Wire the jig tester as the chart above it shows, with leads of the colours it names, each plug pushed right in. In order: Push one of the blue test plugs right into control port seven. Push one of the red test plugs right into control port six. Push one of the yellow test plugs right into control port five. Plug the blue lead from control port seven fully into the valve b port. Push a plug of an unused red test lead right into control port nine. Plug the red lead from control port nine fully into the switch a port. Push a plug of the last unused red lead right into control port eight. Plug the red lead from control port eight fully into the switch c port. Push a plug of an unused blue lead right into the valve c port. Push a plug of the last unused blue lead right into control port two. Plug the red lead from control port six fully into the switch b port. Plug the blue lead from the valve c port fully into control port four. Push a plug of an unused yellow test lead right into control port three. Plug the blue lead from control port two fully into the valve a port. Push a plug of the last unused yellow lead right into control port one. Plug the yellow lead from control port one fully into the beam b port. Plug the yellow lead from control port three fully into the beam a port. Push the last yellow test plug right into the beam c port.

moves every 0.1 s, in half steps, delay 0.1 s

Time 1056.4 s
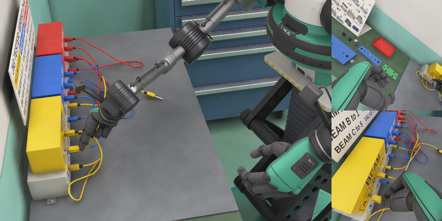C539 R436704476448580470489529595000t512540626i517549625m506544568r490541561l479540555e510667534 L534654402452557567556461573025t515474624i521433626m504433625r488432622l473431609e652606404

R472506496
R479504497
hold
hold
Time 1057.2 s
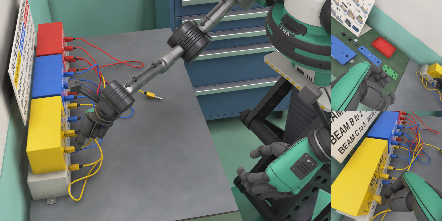C539 R433703475448580470489529595000t512540626i517549625m506544568r490541561l479540555e510666534 L533654402452557567556461573025t515474624i521433626m504433625r488432622l473431609e652606403

R509498502t503487499i498516501m500500506r500499505l500499504
R519480510500496500500i498517501l501499503
R532460524500490500500t501491499i498517500r500500502l500500502e494518548
R537460555502470502500i499507499r500500501
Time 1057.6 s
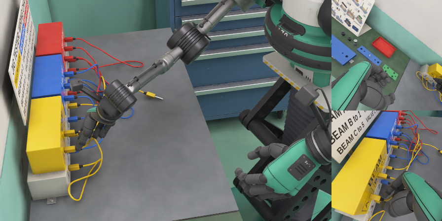C539 R436701476449580469487529595009t515529625i515563626m506544574r490540565l479539559e509669539 L532654401453557567556461573025t515474624i521433626m504433625r488432622l473431609e652606403

R537472586505452503500
R534486607505440505500
R531492614505434505500e519508686
R532496616507432505500
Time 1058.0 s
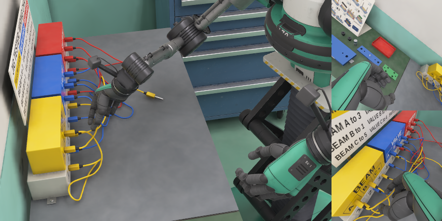C539 R443696490458580457461526588013t515527624i515567625m506544574r490540566l479539559e510675561 L532654401453557567556461573025t515474624i521433626m504433625r488432622l473431609e652606403

R532496616508432507500
R531498614506432507500
R531500612504432507500e553386677
R529500602503438505500e549360649
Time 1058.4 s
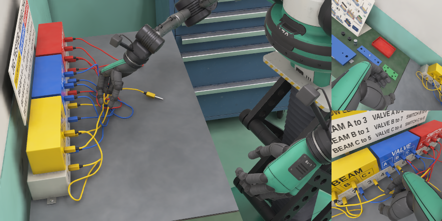C539 R450697513478581446424521562013t515527624i515567625m506544574r490540566l479539559e518667599 L532654401453557567556461573025t515474624i521433626m504433625r488432622l473431609e652606403

R527498592503444505500e542338614
R524498583501450504500
R522500573499452504500
R521502569498454502500
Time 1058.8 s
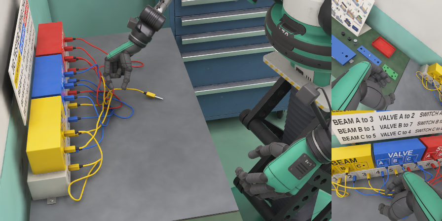C539 R456697532497582443405516528013t515527624i515567625m506544574r490540566l479539559e526636623 L532654402453557567556461573025t515474624i521433626m504433625r488432622l473431609e652606403

R523502575498454502500
R524500589499448504500
R527500603497442505500
R530506608497436505500e464418428
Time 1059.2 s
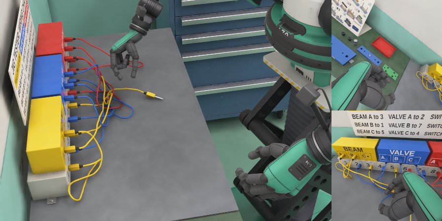C539 R461697547513582444401513495013t515527624i515567625m506544574r490540566l479539559e525600619 L532654401453557567556461573025t515474624i521433626m504433625r488432622l473431609e652606403

R534520605497434505500e467480460
R538548588495434505500
R539574563493434506500
R536594531495436503500
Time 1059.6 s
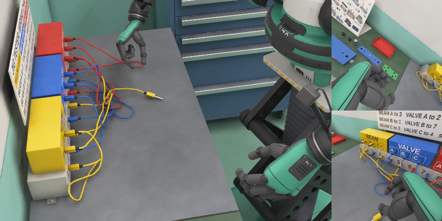C539 R468700566533582454413508452013t515527624i515567625m506544574r490540566l479539559e518593610 L533654401453557567556461573025t515474624i521433626m504433625r488432622l473431609e652605403

R528596506495440503500
R521582495497458505500e479590507
R515562495499476504500e489562505
R509532496
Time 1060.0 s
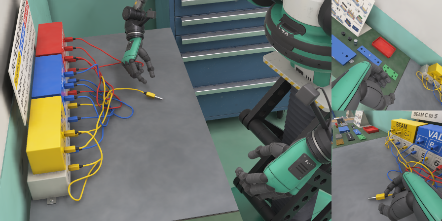C539 R475721569548582468440503420013t515527624i515567625m506544574r490540566l479539559e511616612 L532654401453557567556461573025t515474624i521433626m504433625r488432622l473431609e652606403

hold
hold
hold
hold
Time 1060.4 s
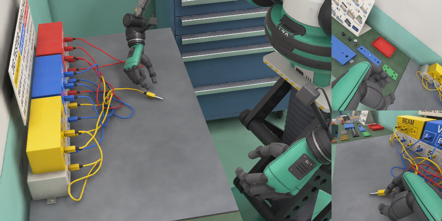C539 R476723569548582469442503418013t515527624i515567625m506544574r490540566l479539559e511617612 L533654402453557567556461573025t515474624i521433626m504433625r488432622l473431609e652606404

hold
R493494489504488507500t500498500i500502500
R489488478505476515500
R489488470507468521500
R493496469507468523500
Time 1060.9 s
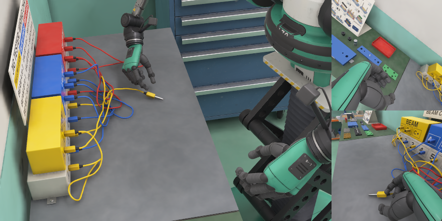C539 R474722567546585475449502414015t515526624i515568625m506544574r490540566l479539559e509615610 L533654402453557567556461573025t515474624i521433626m504433625r488432622l473431609e652606404

R501508475507470521500
R509520484504476518500
R512526491502486510500
R509524494
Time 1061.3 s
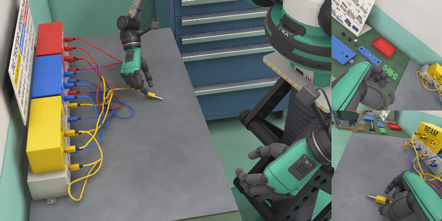C539 R474724562537592488467501406016t515525624i515569625m506544574r490540566l479539559e507614607 L532654401453557567556461573025t515474624i521433626m504433625r488432622l473431609e652606404

R505516495
hold
hold
Rt500503500i500498500
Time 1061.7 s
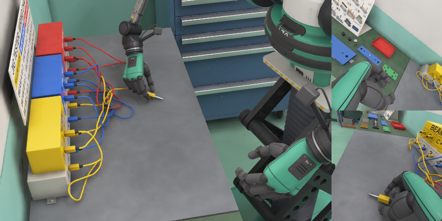C539 R475728561536593489469500405016t515525624i515569625m506544574r490540566l479539559e506616606 L532654401453557567556461573025t515474624i521433626m504433625r488432622l473431609e652606404

Rt500505500i500496500
Rt500505500i500496500
Rt500504500i500495500
Rt500504500i500495500
Rt500504500i500495500
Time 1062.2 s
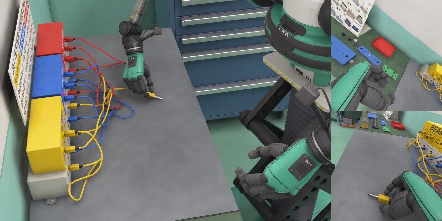C539 R475728561536593489469500405009t515530624i515565625m506544574r490540566l479539559e506616606 L532654401453557567556461573025t515474624i521433626m504433625r488432622l473431609e652606404

Rt500504500i501495500
Rt500504500i501495500
Rt500502499i500497499
Rt501508497i501492497m500500498r500500498l500500499
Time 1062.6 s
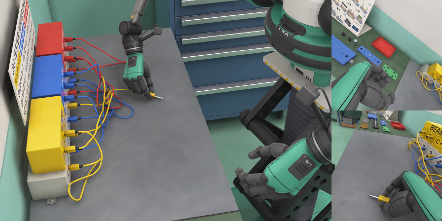C539 R475728561536593489469500405004t515533625i516560626m506544574r490540566l479539559e506616606 L532654401453557567556461573025t515474624i521433626m504433625r488432622l473431609e652606404

Rt501515494i502486494m500500497r500500497l500500497
Rt502517494i503485494l501500497
Rm500500497r500500497
Rm500500497r500500497l501501498
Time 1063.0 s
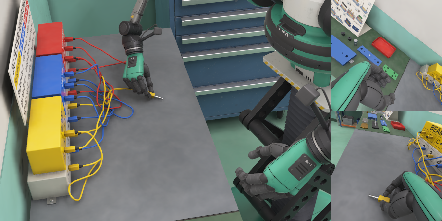C539 R475728561536593489469500405002t515534624i516558625m506544572r490540563l479539557e506616606 L532654401453557567556461573025t515474624i521433626m504433625r488432622l473431609e652606404

Rm500500497l501500498
Rm500500497r500500497l500500498
Rm500500497r500500497l500500498
hold
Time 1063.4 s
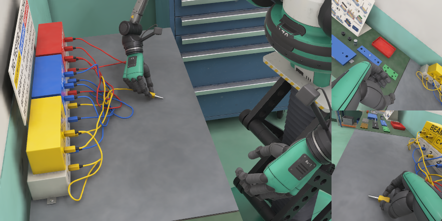C539 R475728561536593489469500405002t515534624i517558625m506544568r491540560l479540554e506616606 L532654401453557567556461573025t515474624i521433626m504433625r488432622l473431609e652606404

R507494492500504500500m500500497r500501498l500501498
R520486479500514500500
R533478462500522498500
R538478451499528496500m500501498r499501499l500501499
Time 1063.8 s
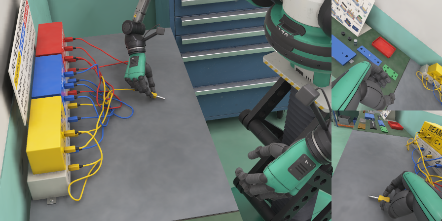C539 R478726559535593486463500407002t515534624i517558625m506544565r491541558l479541552e507614608 L532654402453557567556461573025t515474624i521433626m504433625r488432622l473431609e652606404

R533480444497528495500
R525484439497528495500
R521488436497528495500t503516495m500500499r500501499
R518490435497526495500
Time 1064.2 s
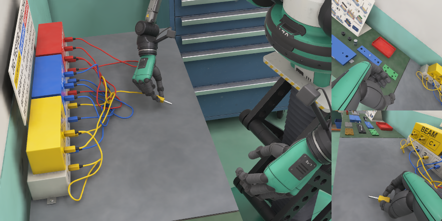C539 R484723547535591478446501416002t515535624i517558625m506545563r490541557l478542552e511611612 L533654401453557567556461573025t515474624i521433626m504433625r488432622l473431609e652606404

R514492435497526495500
R512494436495524497500
R510494436495524497500
R508494435495522497500
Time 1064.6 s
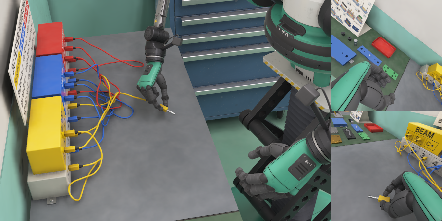C539 R487721534534589469432501427002t515535624i517558625m507545563r490542556l478542551e512614613 L532654401453557567556461573025t515474624i521433626m504433625r488432622l473431609e652606404

R505496441495520497500t505516495r500501499
R503498458497514497500
R504498471498510498500
R506496472498508498500e497516497
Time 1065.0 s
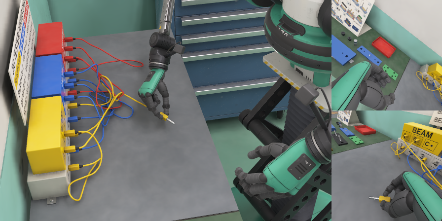C539 R487721523532588464424502436001t514535624i517559625m507545563r490543556l478542551e512621614 L532654402453557567556461573025t515474624i521433626m504433625r488432622l473431609e652606404

R508500474500506498500
R507500468500506498500
R509502459497510497500t507515495e462488457
R510502451495512495500e450476439
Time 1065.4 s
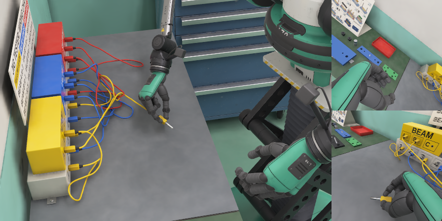C539 R488722517531587461419502441001t513536624i517559625m507545563r490543556l478542551e509623611 L532655402453557567556461573025t515474624i521433626m504433625r488432622l473431609e652606404

R509494439493512497500e444468424
R511502440497514497500t500509496i501490496e448482421
R503498458500510500500
R499500484500506500500t497495503i498506503m500499512r500497510l501498508
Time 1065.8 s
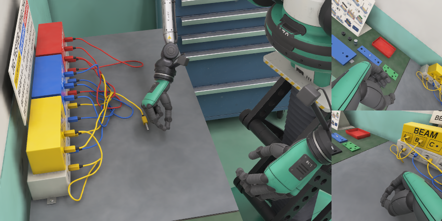C539 R489720507528585456415501447000t517542622i517552623m507545563r490543556l478542551e501619599 L533654401452557567556461573025t515474624i521433626m504433625r488432622l473431609e652605403

R500500498t499497503i499503503
Rt499499502
Rt500504500i500496500
Rt500503499i501495499
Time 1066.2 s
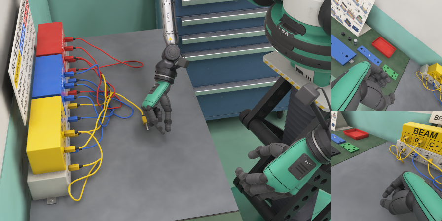C539 R489720506528585456414501449000t515539625i516556626m507544574r490540565l479539559e499617596 L532654402453557567556461573025t515474624i521433626m504433625r488432622l473431609e652605403

R497498507i500498499
R489494523502502500500t500495500i499504500
R481492543504508501500t500488500i499512500
R475492555507514503500t500485500i499514500
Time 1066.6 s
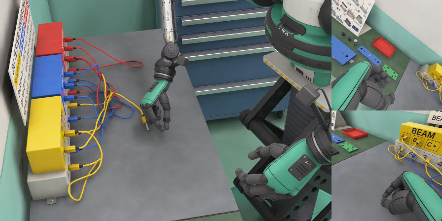C539 R487720509527586456414502450000t515539624i516555625m507544574r490540566l479539559e500617598 L532654401453557567556461573025t515474624i521433626m504433625r488432622l473431609e652605403

R473494561509518502500e526482535 Le500500500
R471498562511522502500e528486535
R473506561513522501500e522490526
R473514561513522503500e514488515
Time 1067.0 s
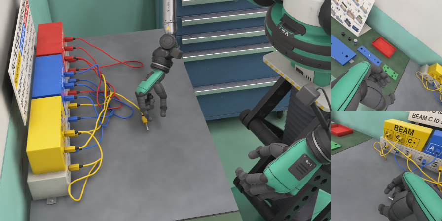C539 R481719521520589458407503462015t515526624i515568625m507544575r490540566l479539559e505614605 L533654401453557567556461573025t515474624i521433626m504433625r488432622l473431609e652605403

R474516559511520504500e510494510
R476516550509516502500e511500514
R483514536506510501500e511510514
R492508518e509508512
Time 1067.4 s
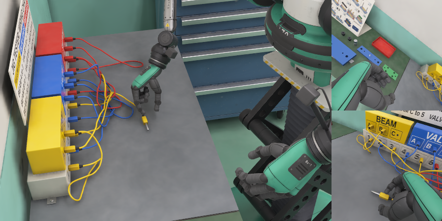C539 R476722533513592462403504475016t515525624i515568625m507544575r490540566l479539559e508613608 L532654401453557567556461573025t515474624i521433626m504433625r488432622l473431609e652605403

R497502507502502500500
hold
hold
hold
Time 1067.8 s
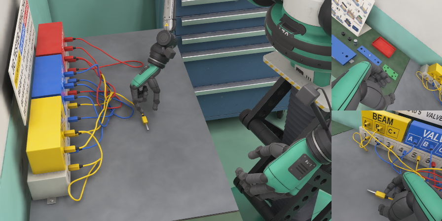C539 R475723534513592463403504476016t515525624i515568625m507544575r490540566l479539559e509614610 L532654401453557567556461573025t515474624i521433626m504433625r488432622l473431609e652605403

Re509512512
R500498500500500502500e520526526
R498498500e530536532
Re531538530
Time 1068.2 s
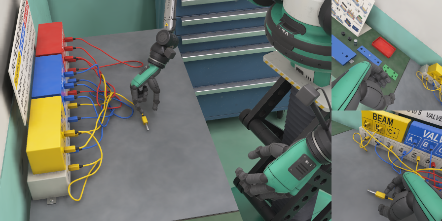C539 R475723534513592464403504476016t515525624i515568625m507544575r490540566l479539559e511616612 L532654401453557567556461573025t515474624i521433626m504433625r488432622l473431609e652605403

Re531536530
R498496500e530532526
R498498502e527530521
R498498500498500502500e520522514
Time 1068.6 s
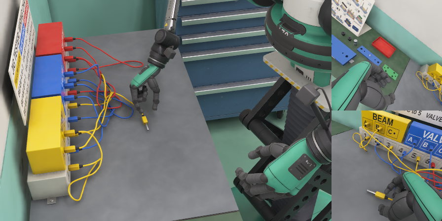C539 R475723534513592464403504476016t515525624i515568625m507544575r490540566l479539559e518624619 L533654401453557567556461573025t515474624i521433626m504433625r488432622l473431609e652605403

hold
hold
R500498500
hold
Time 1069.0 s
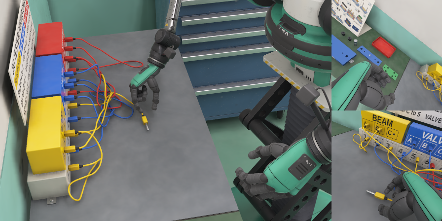C539 R475723534512592463403503476016t515525624i515568625m507544575r490540566l479539559e519626620 L532654401453557567556461573025t515474624i521433626m504433625r488432622l473431609e652605403

hold
R498476500500504498500
R498452500497510497500
R500440500492528492500
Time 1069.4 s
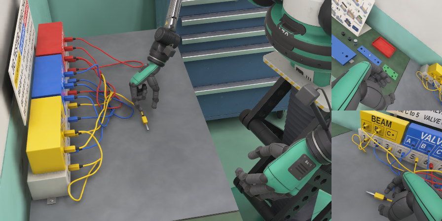C539 R475718534512592462402505479016t515525624i515568625m507544575r490540566l479539559e523626623 L532654401453557567556461573025t515474624i521433626m504433625r488432622l473431609e652605403

R504446501486546485500e564542531
R505448503484558481500e561552525
R507450503481560480500e553548517
R510452506483560479500
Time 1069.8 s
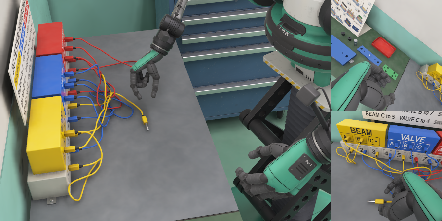C539 R476709534508587451401514509016t515525624i515568625m507544575r490540566l479539559e533633627 L533654402453557567556461573025t515474624i521433626m504433625r488432622l473431609e652605403

R511450506483558479500
R513450505483558479500
R507452505483560479500e502512498
R492462500483558479500e467486491
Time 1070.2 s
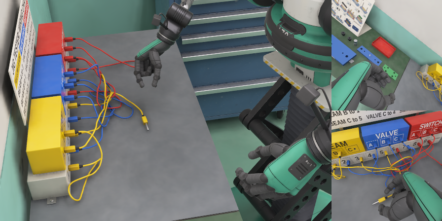C539 R479699535497579439416531544016t515525624i515568625m507544575r490540566l479539559e541641629 L533654401453557567556461573025t515474624i521433626m504433625r488432622l473431609e652605403

R480476494484552481500e444460488
R481488496489534488500e454464488
R490496500497514495500e480482494
hold
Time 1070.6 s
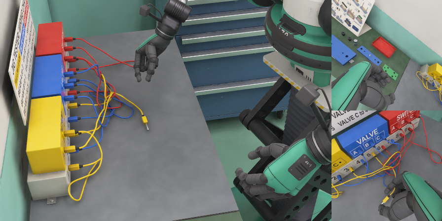C539 R475694534485574435437544564016t515525624i515568625m507544575r490540566l479539559e533636627 L532654401453557567556461573025t515474624i521433626m504433625r488432622l473431609e652606403

R500498500500500500500
hold
hold
R500500500
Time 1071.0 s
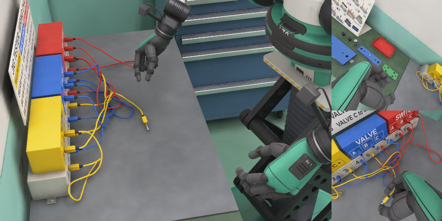C539 R475694535485574435437544564016t515525624i515568625m507544575r490540566l479539559e532635627 L533654402453557567556461573025t515474624i521433626m504433625r488432622l473431609e652605403

hold
hold
R500514500501486506500
R498528500503470512500
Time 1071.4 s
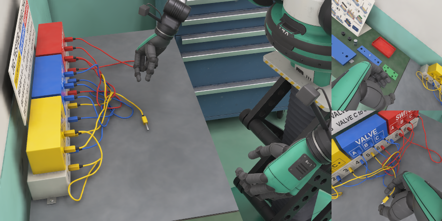C539 R475694535486574435436543564016t515525624i515568625m507544575r490540566l479539559e533636627 L533654402453557567556461573025t515474624i521433626m504433625r488432622l473431609e652605403

R497536503505464515500
R497534503506464517500
R498534502504462518500
R496536501503462516500
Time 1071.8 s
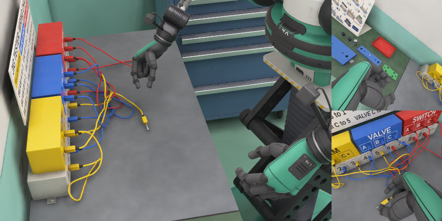C539 R475701535495576435418534546016t515525624i515568625m507544575r490540566l479539559e538640628 L533654402453557567556461573025t515474624i521433626m504433625r488432622l473431609e652605403

R496536501503464516500
R498536500503464516500e494486501
R498536500503464516500
R498534500503464516500
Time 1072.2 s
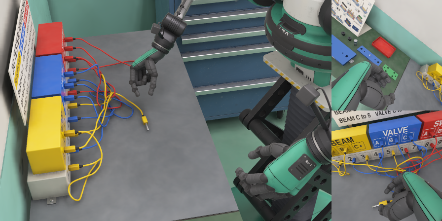C539 R474710535505577437405522520016t515525624i515568625m507544575r490540566l479539559e539638629 L533654401453557567556461573025t515474624i521433626m504433625r488432622l473431609e652605403

R498534500503462516500
R498536498503462516500
R497536497503464516500e464482487
R495534497503464516500e475500487
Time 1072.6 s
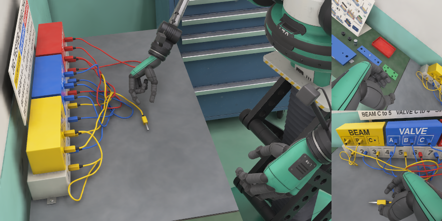C539 R474716535511580441401513498016t515525624i515568625m507544575r490540566l479539559e534635627 L533654402453557567556461573025t515474624i521433626m504433625r488432622l473431609e652605403

R493534497503464516500e488520490
R489530498503466516500e490524490
R494520499502478510500
hold
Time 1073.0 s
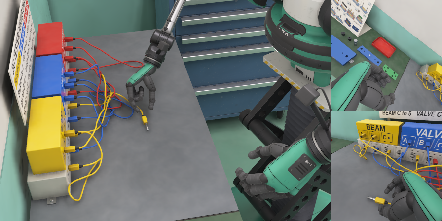C539 R472723535517583446403503475016t515525624i515568625m507544575r490540566l479539559e530637625 L533654402453557567556461573025t515474624i521433626m504433625r488432622l473431609e652606403

hold
hold
R500500498502500502500
R499504494504500501500
R498506492507500503500
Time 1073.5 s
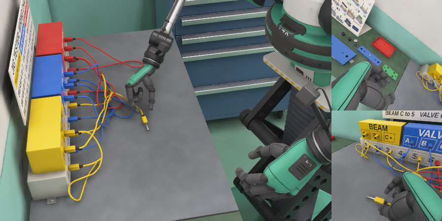C539 R472723535517583447404502473016t515525624i515568625m507544575r490540566l479539559e530638625 L533654401453557567556461573025t515474624i521433626m504433625r488432622l473431609e652605403

R498506492507500503500
R498506492507500503500
R498508492509500502500
R498508492509498502500
